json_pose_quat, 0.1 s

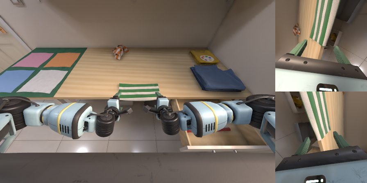R 497 -118 832, 85 5 -52, 52 0 85, 79. L 488 108 833, 84 -9 -53, -53 0 -85, 90. Base. Head 0 52. Camera 190 0 1304, 62 0 -78, 0 -100 0
{"right": {"position": [0.497, -0.118, 0.832], "rotation": [0.328, 0.608, 0.626, 0.361], "gripper": 0.079}, "left": {"position": [0.488, 0.108, 0.833], "rotation": [0.314, -0.604, 0.634, -0.369], "gripper": 0.090}, "base": [0.000, 0.000, 0.000], "head": [0.000, 0.899]}

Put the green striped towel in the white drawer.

{"right": {"position": [0.497, -0.116, 0.812], "rotation": [0.364, 0.594, 0.606, 0.384], "gripper": 0.090}, "left": {"position": [0.486, 0.105, 0.813], "rotation": [0.340, -0.580, 0.622, -0.402], "gripper": 0.092}}
